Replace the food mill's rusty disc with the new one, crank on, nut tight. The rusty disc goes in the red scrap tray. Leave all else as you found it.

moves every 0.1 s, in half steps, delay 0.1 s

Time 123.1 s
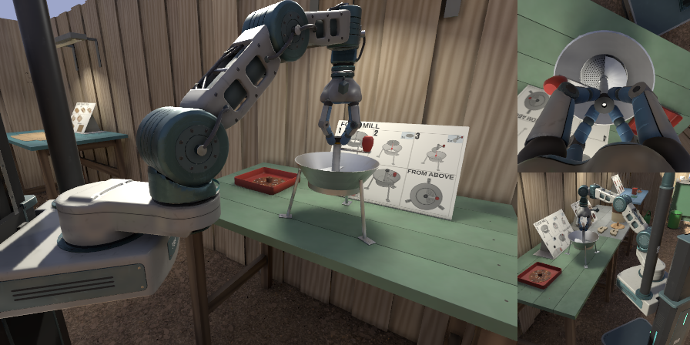C516 R555530437500600500458500591026t500478657i523500657m500523657r478500657e507474385

R500496502500610500500
R500496502500610500500e487500504
R500496502500612500500
R500496502500612498500
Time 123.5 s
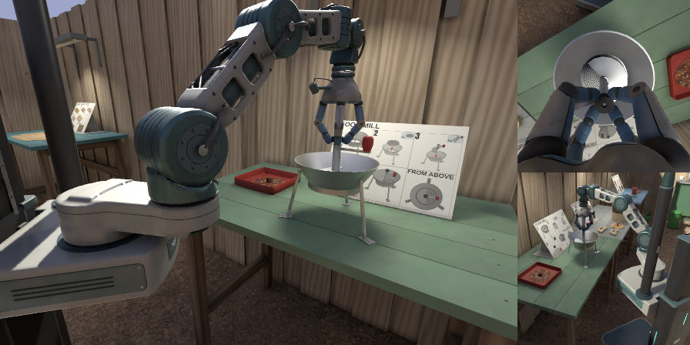C516 R555530436500600500538500593026t500478657i523500657m500523657r478500657e505472386

R500496502500610498500e489478509
R500496502500610498500e491474505
R500496502500612500500e494484501
R502496502500610500500
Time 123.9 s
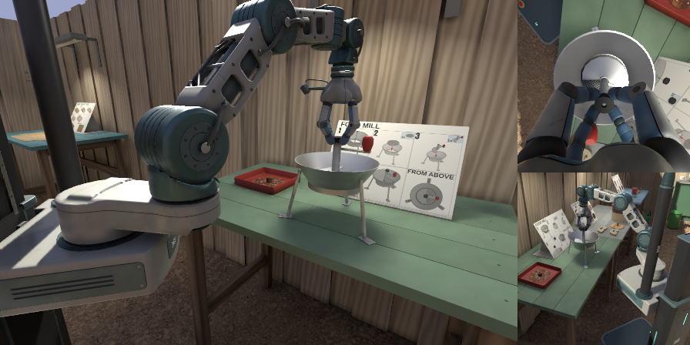C516 R555530437500600500594500535026t500478657i523500657m500523657r478500657e503470387

R502496502500610500500e497494504
R502496502500612498500i464500476m501466479
R502496500500612498500
R502496500500612500500
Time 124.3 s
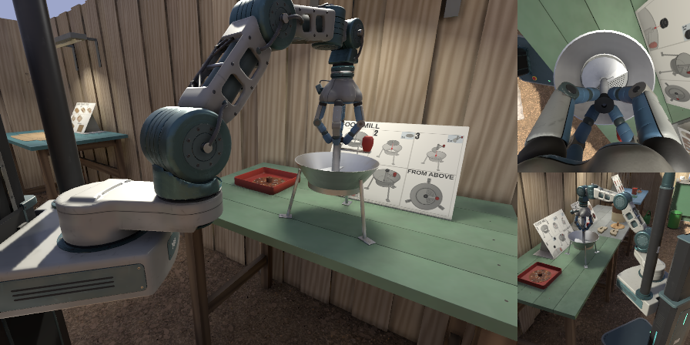C516 R555530437500600499589500454026t500478657i523500657m500523657r478500657e502468388

R502496500502610500500e509520491
R502496500502610498500e507520491
R502496500500612498500e499520506
R502496500500612500500
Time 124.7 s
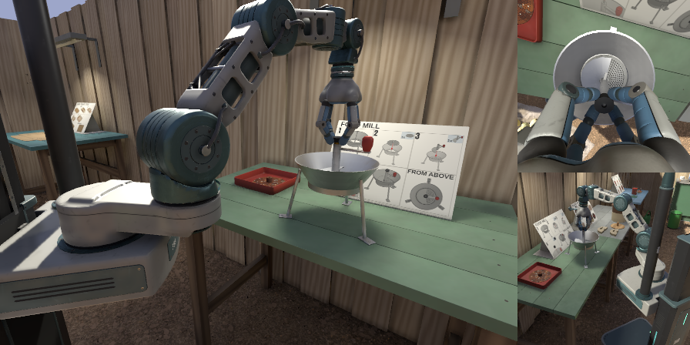C516 R555530437500600500527500404026t500478657i523500657m500523657r478500657e503471387

R500496500500612500500m501465479
R500496500500612500500m501465479
R500496500500606498500m501465479
R500496498500568498500m501465479
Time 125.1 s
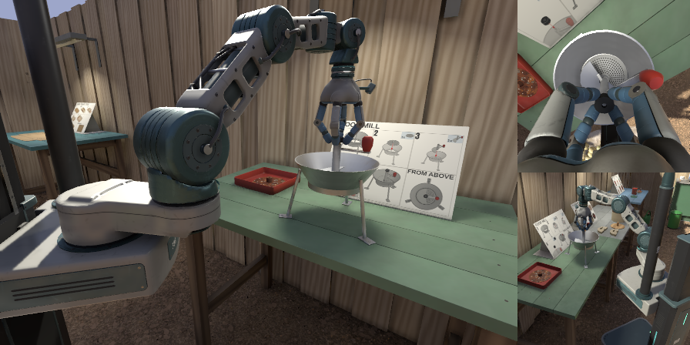C516 R555530437499600500448500415026t500478657i523500657m500523657r478500657e503474391

Rm501465479
Rm501465479r534499478
Ri464499476m501465479
R500496500500504500500i464499476m502465479
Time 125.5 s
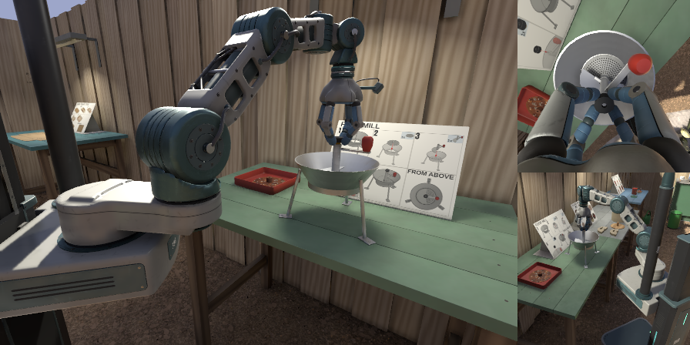C516 R555530437500600500426500433026t500478657i523500657m500523657r478500657e502474393

Ri464499476m502465479
Rt500512495i480500490m501481491r518500491
R500494498500502500500t500499500i499500500m500499500r499500500
R500492498500500500500t500498500i502500500m500502500r498500500
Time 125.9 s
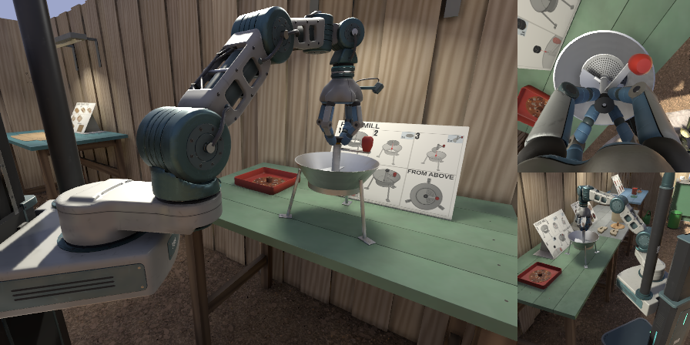C516 R555530437500600500426500433027t500478657i523500657m500524657r478500657e502473393

R498492500500496500500t500496500i504500500m500504500r496500500
R498488500500484500500t500490500i511500499m500510499r491500499
R498482500500468500500t500475499i522500499m500522499r478500499
R500474500500454500500t500480500m500519500r480500500
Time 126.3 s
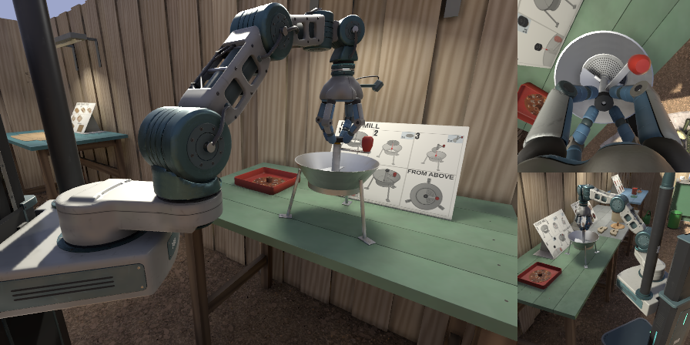C516 R555528437500600500430500429037t500472657i528500658m500529658r472500657e502472393

R500466500500444500500i513500500
R498462500501438496500r495500500
R492458497503436492500
R485456492506440483500
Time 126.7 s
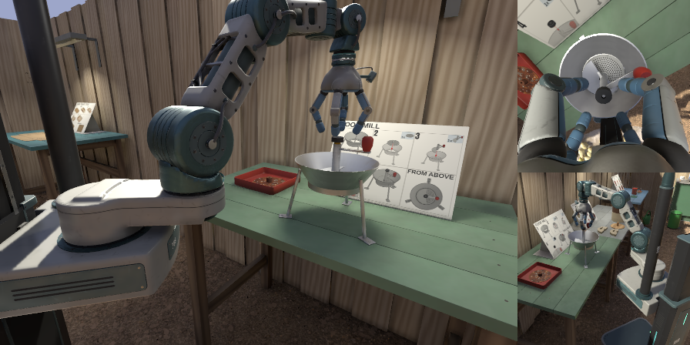C516 R555521437501600500463500407075t500453657i547500657m500547657r453500657e499465393

R480454485510446471500e434454435
R472452482513448463500e420452421
R470454482511452459500
R472458482509456459500
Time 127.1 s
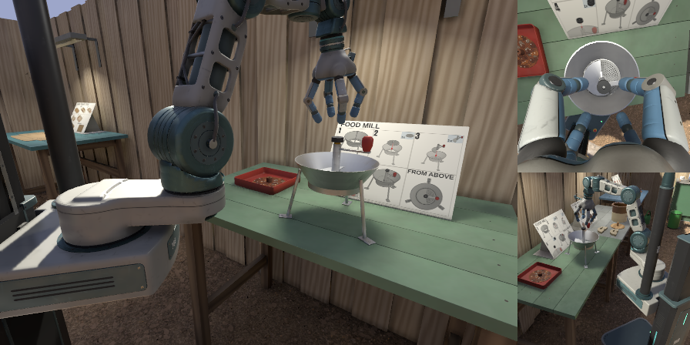C516 R551512435518598510506509401076t500453657i547500657m500547657r453500657e486455381

R474460484505462460500
R481472487504474472500
R491488495502488488500
hold
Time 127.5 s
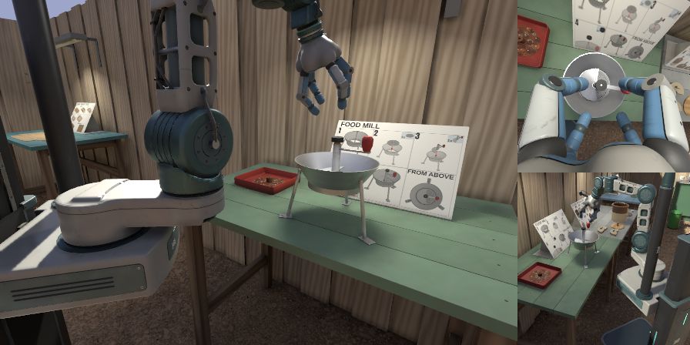C516 R547503432540589523536509407076t500453657i547500657m500547657r453500657e472452365

hold
hold
R500498500500500500500
hold
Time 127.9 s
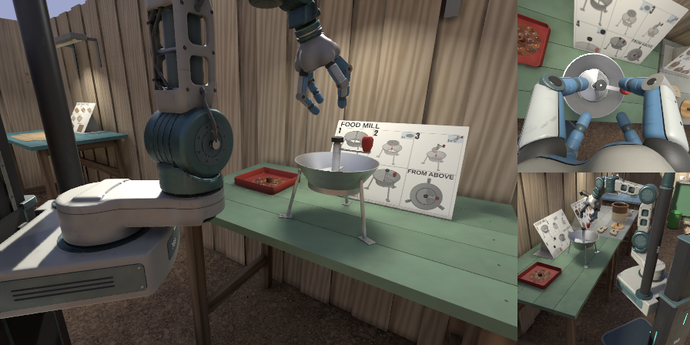C516 R546503432540588524537508407076t500453657i547500657m500547657r453500657e471452364

hold
hold
hold
hold
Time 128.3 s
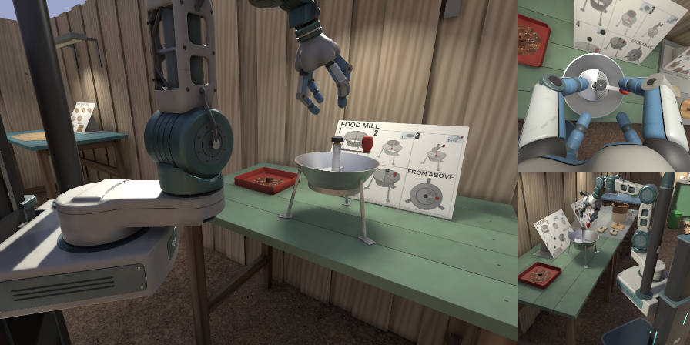C516 R546503432540588524537508407076t500453657i547500657m500547657r453500657e471452364

hold
hold
hold
hold
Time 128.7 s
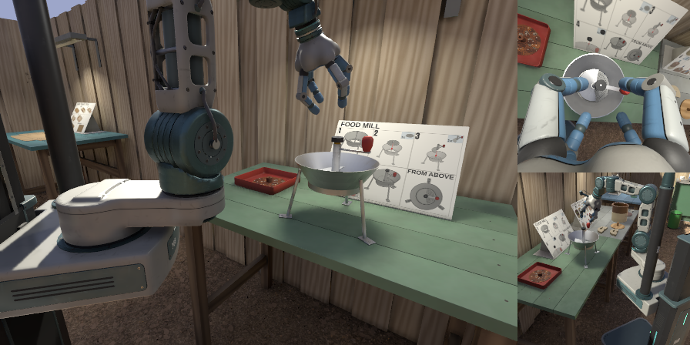C516 R546503432540588524537508407076t500453657i547500657m500547657r453500657e471452364

done
